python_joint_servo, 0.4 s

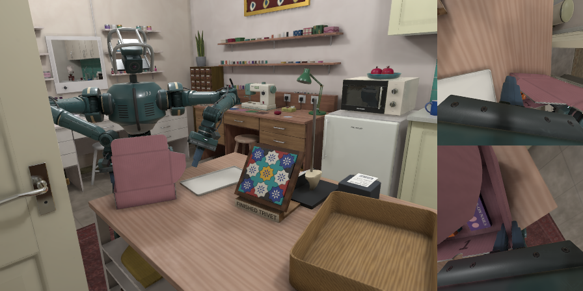R joints 100 28 -120 102 -85 64 -112, 434 -109 53, -1 0 -100, 5 -100 0, 9. L joints 96 49 -101 83 111 -62 31, 563 216 154, 18 -42 -89, 1 -90 43, 0. Torso joints 356. Base. Camera 1650 55 557, -93 22 -29, 25 97 -4
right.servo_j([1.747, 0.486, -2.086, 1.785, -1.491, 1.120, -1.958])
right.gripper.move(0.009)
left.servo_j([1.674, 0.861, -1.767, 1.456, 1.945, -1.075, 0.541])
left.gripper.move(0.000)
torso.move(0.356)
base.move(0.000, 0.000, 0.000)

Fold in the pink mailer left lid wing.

right.servo_j([1.752, 0.478, -2.106, 1.781, -1.488, 1.101, -1.958])
right.gripper.move(0.000)
left.servo_j([1.648, 0.830, -1.755, 1.387, 1.995, -1.040, 0.481])
